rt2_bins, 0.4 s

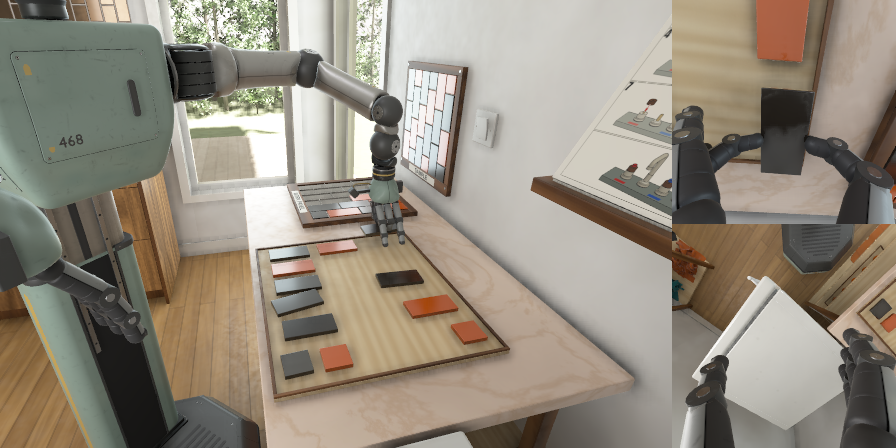R 469 -290 290, 0 0 -100, 0 100 0, 126, tips 0 -75 145, 23 74 147, 0 74 147, -23 74 147. L 420 522 52, 1 1 -100, -69 72 0, 42, tips 0 31 129, 23 -92 138, 0 -29 131, -23 -90 139. Base. Camera 782 -355 520, -45 78 -44, 87 50 0

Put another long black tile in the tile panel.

0 128 128 128 128 128 128 0 128 128 128 128 128 128 128 128 128 128 128 128 79 164 137 126 127 128 200 128 126 127 128 130 129 128 131 127 128 129 129 128 128 128
